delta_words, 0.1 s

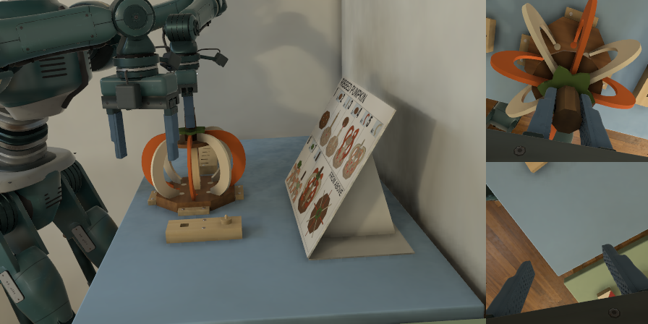R -168 226 829, 0 100 0, 95 0 -31, 82. L -137 264 1219, 0 100 1, 9 1 -100, 26. Base. Camera 455, -2 29 96, 100 6 0

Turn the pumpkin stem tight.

R right 0 L down 2 cw 28 tipleft 1 close 26 B500500500
